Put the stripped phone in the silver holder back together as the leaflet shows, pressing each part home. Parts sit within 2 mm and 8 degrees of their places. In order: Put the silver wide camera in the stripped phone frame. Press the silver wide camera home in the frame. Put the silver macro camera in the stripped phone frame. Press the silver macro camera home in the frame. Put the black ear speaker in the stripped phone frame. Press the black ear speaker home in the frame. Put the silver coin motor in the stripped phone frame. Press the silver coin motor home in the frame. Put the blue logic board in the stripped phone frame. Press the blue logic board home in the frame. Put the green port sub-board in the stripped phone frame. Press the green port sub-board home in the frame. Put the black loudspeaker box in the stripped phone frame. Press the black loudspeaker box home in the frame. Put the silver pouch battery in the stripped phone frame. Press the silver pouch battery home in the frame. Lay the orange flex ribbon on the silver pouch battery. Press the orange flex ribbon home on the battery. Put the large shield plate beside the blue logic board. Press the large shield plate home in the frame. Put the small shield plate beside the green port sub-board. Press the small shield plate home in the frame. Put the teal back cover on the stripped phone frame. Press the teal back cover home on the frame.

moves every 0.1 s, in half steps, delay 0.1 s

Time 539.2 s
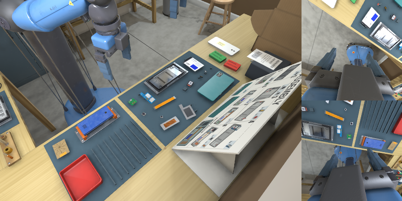C554 R468602351500600500454500411094e395568374 L523602435500600500454500411094e452565465

hold
B502501496
B507503485
B513506470
B519509456
B525511444
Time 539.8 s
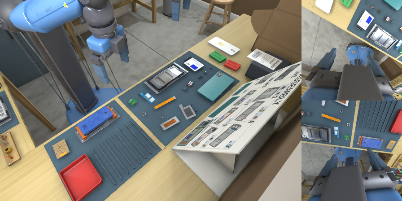C554 R466602346500600500448500414094e395568373 L526602427500600500448500414094e456565461

B529512436
B531512431
B532512429
B531512430
B528512434
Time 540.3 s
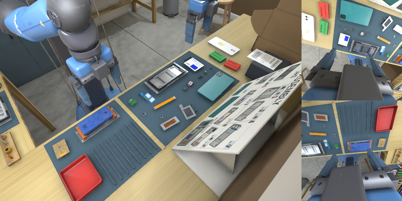C554 R458602324500600500429500430094e396568369 L537602387500600500429500430094e476565440

B524511442
B520509452
B515506466
B509504480
hold
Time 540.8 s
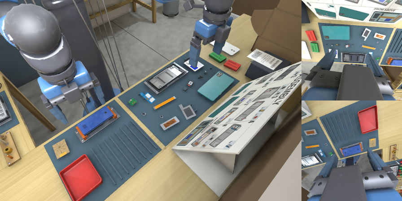C554 R449602311500600500417500444094e396568366 L538603358500600500417500444094e488565419

hold
hold
hold
hold
hold
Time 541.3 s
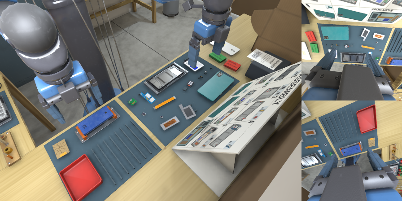C554 R448602311500600500417500445094e395568366 L537602358500600500417500445094e489565418

hold
hold
hold
hold
R482510496 L474516492500496500460
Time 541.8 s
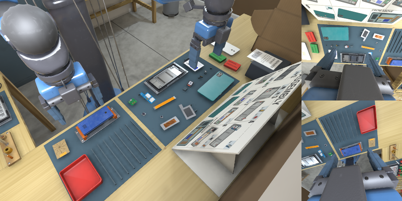C554 R448602311500600500417500445094e396568366 L537602358500600500417500445094e489565418

R463522489 L447538480500492500460
R448530484 L427550472500490500460
R443532481 L420554468500488500500
R449528485 L416556469500488500500
R463520491 L418556468498488501500
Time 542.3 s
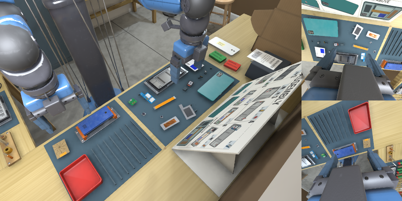C554 R437609307500600500417500445094e390569369 L521614351500600501422501438094e483567420

R482510496 L418558470498486501500
L420558470498486501460
L420558468498488501460
L420558468500488500466
L420560468500488500500
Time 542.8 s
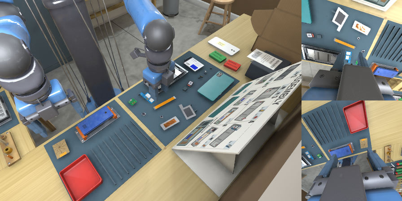C554 R433611306500600500417500445094e388569370 L498630343501600500430501429034e477568420

L427560470498490501500
L451558480498492501500
L478550492
L495530497
L500510500
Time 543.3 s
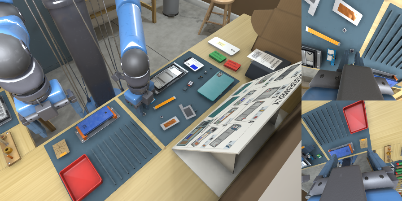C554 R433611306500600500417500445094e388569370 L484646338501600500435501424022e474566415

hold
hold
L500506500
L501514497501500502500
L503518497
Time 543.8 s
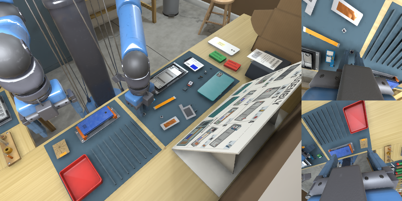C554 R433611306500600500417500445094e388569370 L484647338500600500435500424022e474566414

L502516499
L500510500
L500506500
hold
hold
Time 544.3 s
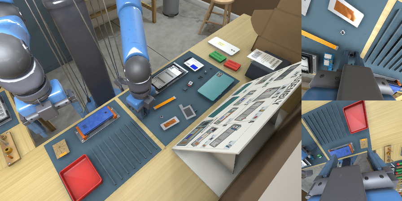C554 R433611306500600500417500445094e388569370 L485650337500600500435500424022e474565412

L500498500500500500497
hold
hold
hold
L498500501500500500497
hold
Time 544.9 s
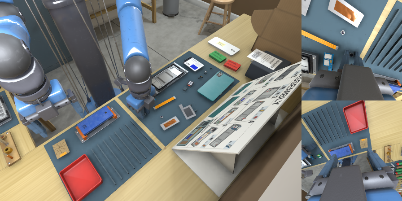C554 R433611306500600500417500445094e388569370 L485650337500600500435500424019e474565412

L501500502500500500497
hold
L500500500500500500497
hold
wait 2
L500486500
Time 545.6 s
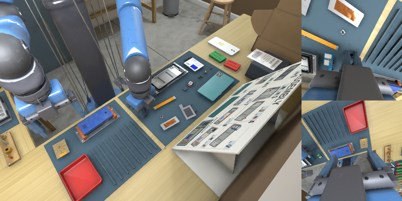C554 R433611306500600500417500445094e388569370 L485650338500600500435500424012e474565412

L501470504
L511452521500502500500
L523442543500504500500
L534458569500504500500
L544482587500506500500
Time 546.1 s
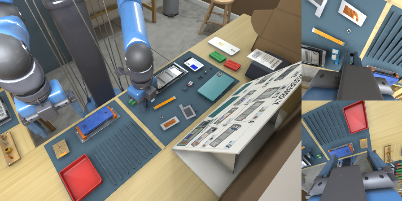C554 R433611306500600500417500445094e388569370 L487641342500600500434500425012e474568420

L549496595500506500500
L549500597500506500500
L549502597502506499500
L549502595502508499500
L549500595502508499500
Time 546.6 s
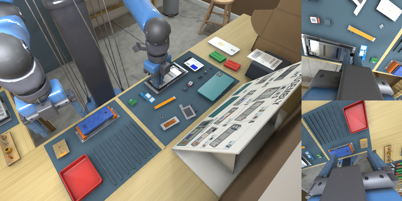C554 R433611306500600500417500445094e388569370 L500638367499600500430499428012e471570441

L549500597502506499500
L549502595501506497500
L547506592499506498500
L537520574500504500500
L526532552502504499500
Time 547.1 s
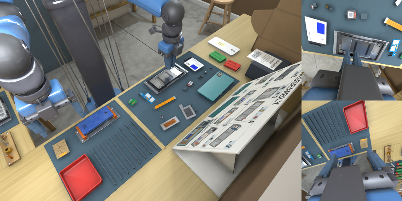C554 R433611306500600500417500445094e388569370 L514639393499600499426499433012e461569451

R499500498 L515532525
L506522506
L502510499
hold
hold
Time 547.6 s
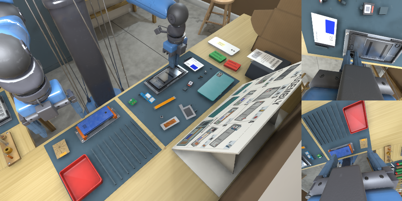C554 R433611306500600500417500445094e388569370 L517645400499600500424500435012e459569451

L500500500500500500505
hold
hold
L500498500
hold
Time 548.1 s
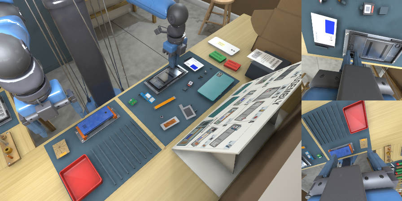C554 R433611306500600500417500445094e388569370 L517645400499600500424500435016e459569451

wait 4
L500498500500500500483
L501498497
L501498497
L501498496
L501498496499500498500
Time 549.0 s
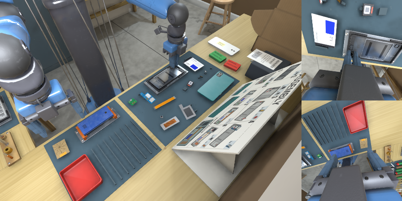C554 R433611306500600500417500445094e388569370 L518645399499600500424500435002e459569451

L501500496
L501500496
L501504497
L500508500
L500510500
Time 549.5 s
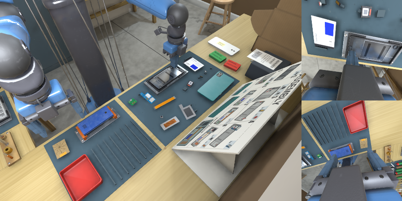C554 R433611306500600500417500445094e388569370 L518645398500600500424500435000e460569450

L500512500
L500512500
hold
hold
L500498500500500500518
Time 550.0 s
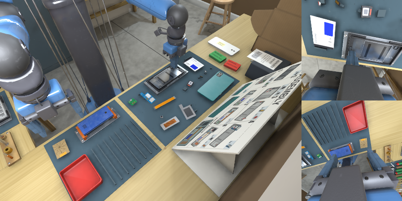C554 R433611306500600500417500445094e388569370 L518646398500600500424500434000e460569450

L499484498500498500500
L495466478498490501500
L487460456498480501500
L482472434500472500500
L480490420500466500500
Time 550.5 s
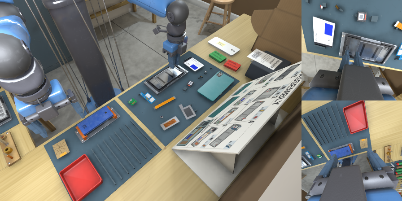C554 R433611306500600500417500445094e388569370 L517640393500600500430500429018e462569450

L481498411500464500500
L481500411501464502500
L479500412499462503500
L480498414498462501500
L480498414500464500500
